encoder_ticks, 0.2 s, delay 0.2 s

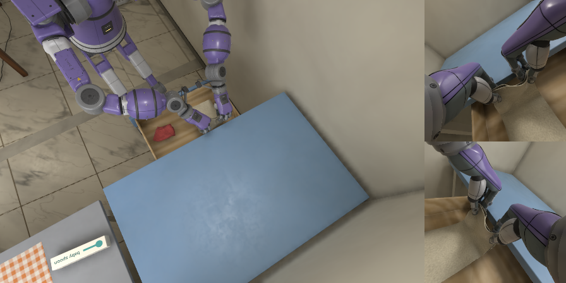R joints 95 17 -92 74 41 -45 58, 608 45 782, 1 11 -99, 94 34 5, 0, tips 15 38 126, 21 52 126, 4 53 127, -13 47 122. L joints 112 34 -119 79 53 -24 62, 629 126 785, 2 -11 -99, -96 28 -5, 0, tips 16 -38 126, 22 -52 126, 4 -49 126, -13 -47 122. Torso joints 408. Base. Camera 966 -260 1785, -26 26 -93, 69 72 1
3130,2237,998,2892,2512,1537,2707,0,15,38,126,21,52,126,4,53,127,-13,47,122,3321,2435,697,2949,2653,1771,2754,0,16,-38,126,22,-52,126,4,-49,126,-13,-47,122,408,0,0,2048

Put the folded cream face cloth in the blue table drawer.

3124,2232,997,2899,2496,1528,2721,0,16,56,120,20,41,123,5,47,124,-13,47,122,3312,2448,703,2963,2629,1767,2767,0,16,-52,121,21,-44,123,4,-44,124,-13,-47,122,408,0,0,2048
